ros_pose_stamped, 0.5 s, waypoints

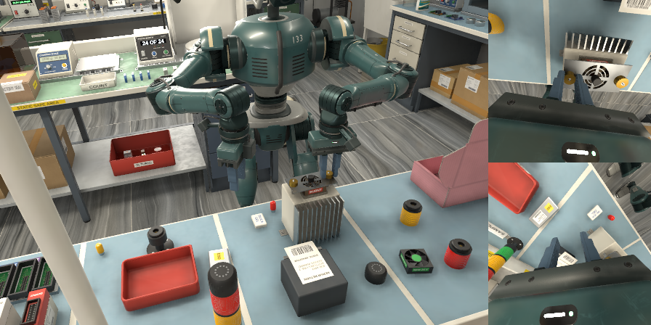R 569 -186 227, -1 -1 -100, -91 42 0, 40. L 522 60 185, 0 0 -100, 3 -100 0, 21. Base. Camera 1288 -219 756, -83 6 -55, 11 99 -5
right_pose: {position: {x: 0.5689, y: -0.1857, z: 0.2269}, orientation: {x: 0.540, y: -0.842, z: 0.001, w: 0.004}}
right_gripper: {position: 0.0403}
left_pose: {position: {x: 0.5222, y: 0.0603, z: 0.1852}, orientation: {x: -1.000, y: -0.015, z: 0.000, w: 0.002}}
left_gripper: {position: 0.0207}
base: {forward: 0.0000, left: 0.0000, turn_left: 0.000}

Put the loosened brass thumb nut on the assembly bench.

right_pose: {position: {x: 0.5683, y: -0.1857, z: 0.2269}, orientation: {x: 0.540, y: -0.842, z: 0.001, w: 0.003}}
left_pose: {position: {x: 0.5215, y: 0.0595, z: 0.1883}, orientation: {x: -0.823, y: -0.568, z: -0.004, w: 0.002}}
left_gripper: {position: 0.0000}
base: {forward: -0.0002, left: -0.0001, turn_left: 0.000}
